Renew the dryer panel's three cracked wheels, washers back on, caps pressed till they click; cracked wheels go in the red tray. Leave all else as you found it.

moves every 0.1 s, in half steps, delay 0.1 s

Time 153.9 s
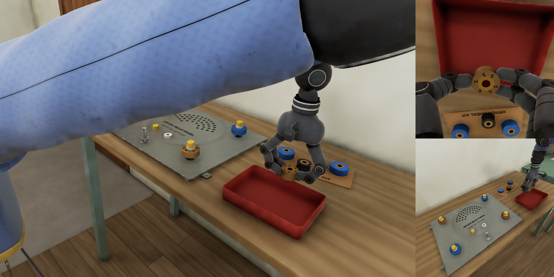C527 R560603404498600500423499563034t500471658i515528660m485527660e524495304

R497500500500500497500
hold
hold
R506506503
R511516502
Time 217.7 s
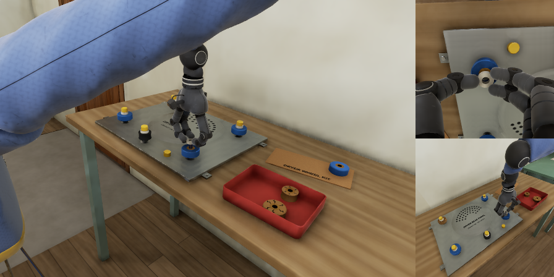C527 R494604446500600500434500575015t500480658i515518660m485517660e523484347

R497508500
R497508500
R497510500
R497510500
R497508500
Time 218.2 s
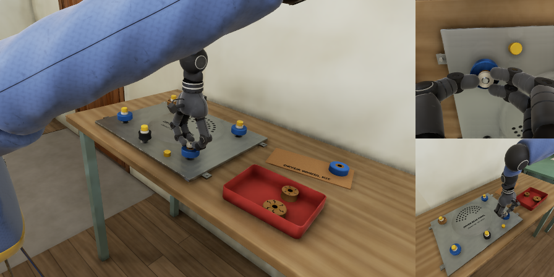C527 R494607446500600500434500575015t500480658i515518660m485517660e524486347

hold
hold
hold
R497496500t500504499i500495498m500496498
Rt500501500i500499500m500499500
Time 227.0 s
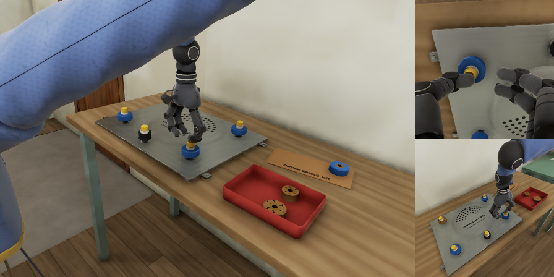C527 R489602451501600499435502576033t500472661i515528660m485527660e520482354

R490478531t500494501
R483480566t500500495e488492554
R478490589t500503494e482492581
R477496598e479498590
R477498598t500502497e479504590
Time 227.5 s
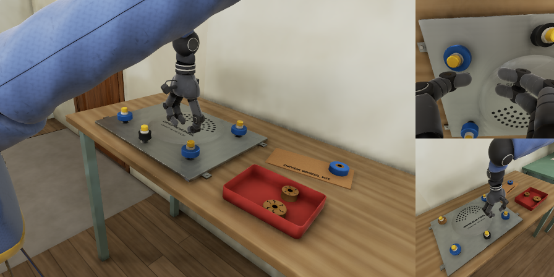C527 R487598463500600500434500576039t500467661i515530660m485529660e517479364

R478498597e478508589
R477496598e472508589
R475498600e468510587
R475498600e465512588
R478498600e463512586
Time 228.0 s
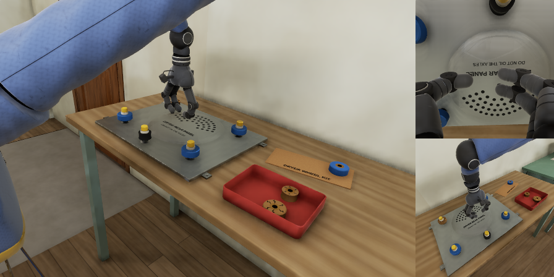C527 R481598490500600499434500576037t500469659i515530660m485529660e509480390

R478498600e459514585
R477500598e456516585
R477500598e452518584
R478498600e446520584
R478498600e442524586
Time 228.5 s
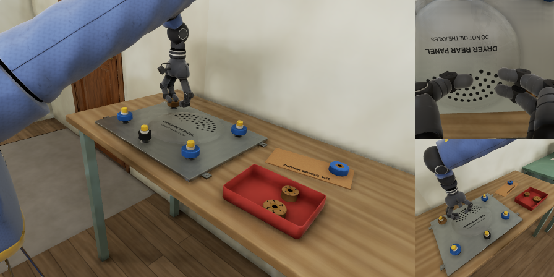C527 R476598518500600499435500576037t500469659i515530660m485529660e496483414

R477498598e438526584
R477500598e432528585
R478502597e428532583
R482510584e436536574
R484520564
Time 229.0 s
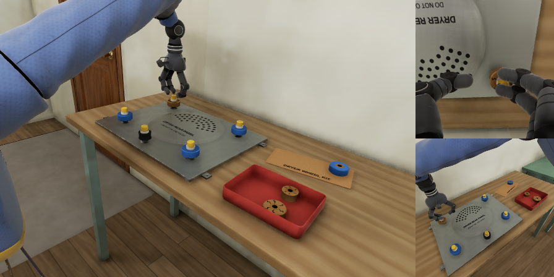C527 R471598545500600499435500576037t500469659i515530660m485529660e477489437

R490526534
R496526510
R501522499
R500514497
hold
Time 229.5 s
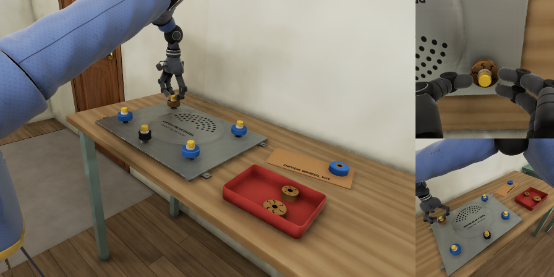C527 R469605554500600500434500576037t500469659i515530660m485529660e472496445

R499498499500500500500
hold
R499498499
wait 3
R500498497
hold
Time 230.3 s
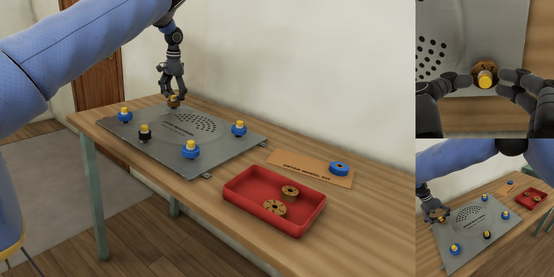C527 R469605554500600500434500575037t500469659i515530660m485529660e472496445

hold
hold
R499500499t500504500i500495500m500495500
R501502499t500509500i500491500m500491500
Rt500511500i500488500m500488500
Rt500510500i500488500m500488500
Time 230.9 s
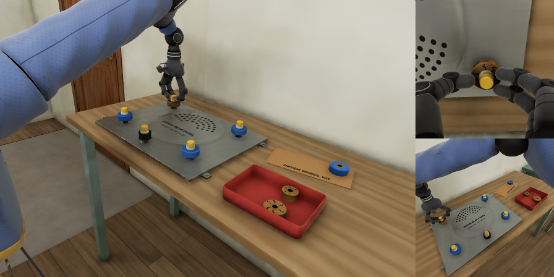C527 R469606554500600500434500575027t500475659i515524660m485524660e473496445

R499496499500498500500t500507500i500495500m500495500
Rt500496499i500499499m500499499
Rt500503495i500493496m500493495
Rt500511490i500487492m500486491
Rt500516490i500484491m500483490
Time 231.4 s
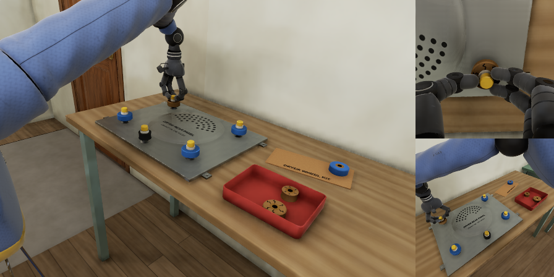C527 R469606554500600500434500575016t500480657i515518660m485519660e473496445

Rt500513492
Rt500516492i500482491m500481491
hold
hold
R499498499500500500500m500480489
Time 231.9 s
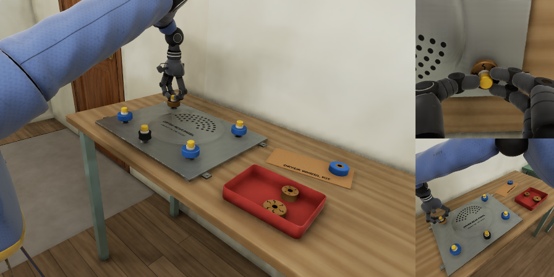C527 R469606554500600500434499575014t500482656i515518660m485518661e473496444

hold
hold
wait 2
R500500497499500499500t500515492m500481490
R503500497497500497500
Rt500513493i500484491m500483491
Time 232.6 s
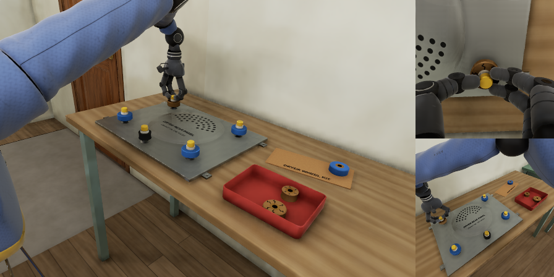C527 R469606554499600501434499575013t500482657i515518661m485518661e473497444

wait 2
R501496496t500515491i500482490m500481489
R503492497
R503484497t500516491i500482489
R501476496
R501468496
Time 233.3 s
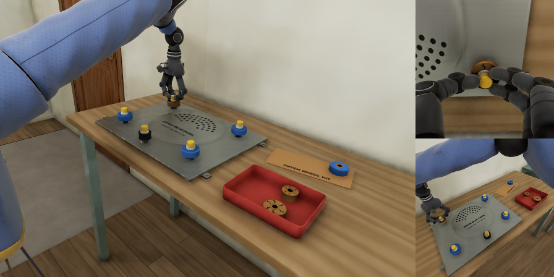C527 R469606554500600500434500575013t500482657i515517661m485518661e472496445

R500470497t500517491i500482491m500481490
R499482499t500517490
R497494500
Rt500518489
hold
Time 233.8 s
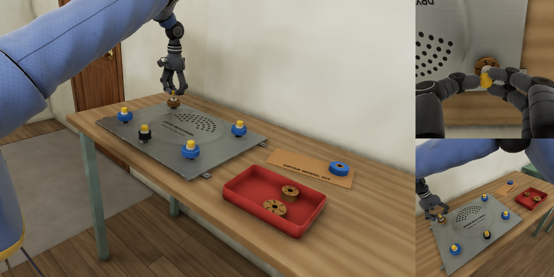C527 R470600554500600500434500575010t500482657i515514660m485515661e471493444

hold
hold
R471498481t500515492i500486492m500484491
R442498462t500512493i500488493m500486492
R423496448t500510494i500490494m500487493e522482474
R419500443t500509495i500491495m500489494e520484475
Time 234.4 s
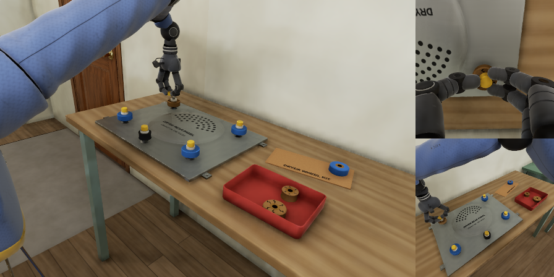C527 R464601550501600500434501575010t500482657i515514660m485515661e473492442

R429522453t500508496i500492496
R448548468m500490495
R473558485t500507497i500493496
R491554495m500491495
R497544497
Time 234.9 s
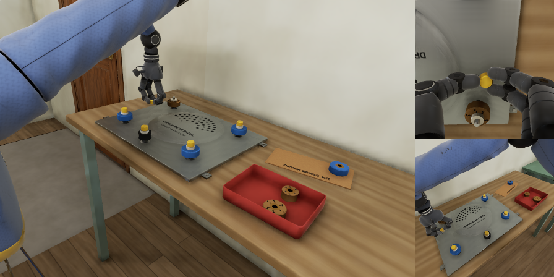C527 R448609540501600500434501575010t500482657i515514660m485515661e478493439

R499530499
R499516499t500507497i500494497
R499508499m500492496
Re499502501
hold
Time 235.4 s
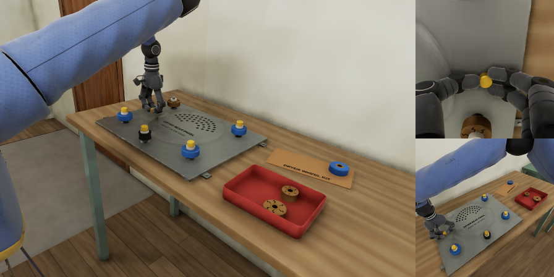C527 R448617540500600499434501575010t500481658i515514660m485515660e480498440

hold
R497500500t500505498i500495498m500494497
R497498500t500502499i500498499m500498499
Rt500499500i500501500m500501500
Rt500498500i500502500m500502500
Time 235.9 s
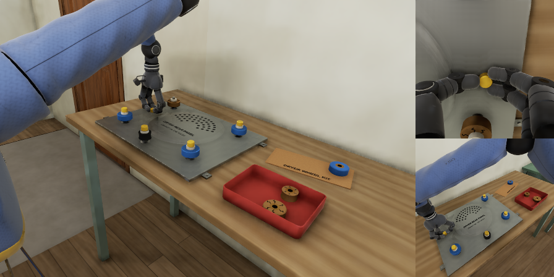C527 R448617540500600499434501575011t500481658i515514660m485515661e480498440

Rt500497500i500503500m500504500
R499494499t500496500i500504500m500505500
R499482499t500489501i500514500m500513500
R497468500t500492501i500512500m500510500
R497456500t500495501i500508500
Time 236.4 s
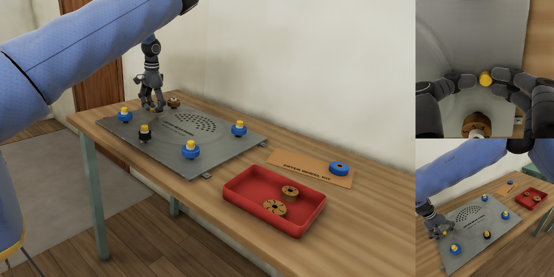C527 R448615540500600499434501575028t500473658i515523660m485524661e480497439

R501448501t500502500i500500499m500499500
R520442513i500497500
R541446530e475480507
R563468547e470496521
R576490557e470516532
